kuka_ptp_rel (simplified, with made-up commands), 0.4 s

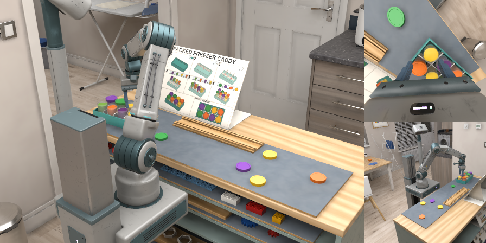R joints -8 28 48 102 -25 61 16, 409 338 117, 1 -1 -100, -76 65 -1, 68. Torso joints 490. Base. Camera -840 -948 910, 69 57 -44, 63 -78 -2

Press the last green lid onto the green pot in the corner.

PTP_REL {A1 12.58, A2 -7.24, A3 0.90, A4 14.83, A5 3.69, A6 -9.80, A7 -9.24}
